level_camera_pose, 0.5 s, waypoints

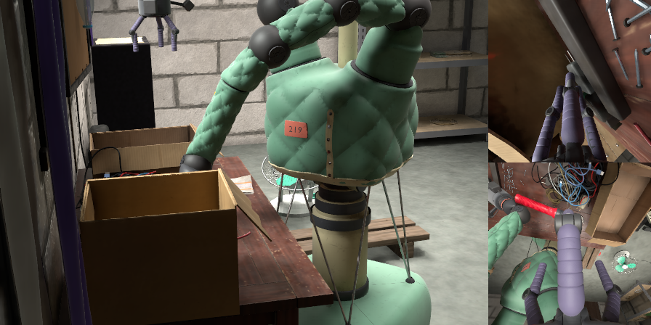R -234 222 1755, 0 100 0, -83 0 55, 102. L -152 598 1357, -8 46 -89, 2 89 46, 21. Camera 639, -1 29 96, 100 2 0
R441555689500600500417500555102 L462650589492546411502589546021

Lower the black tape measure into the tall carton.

L488652596505547412497588547022
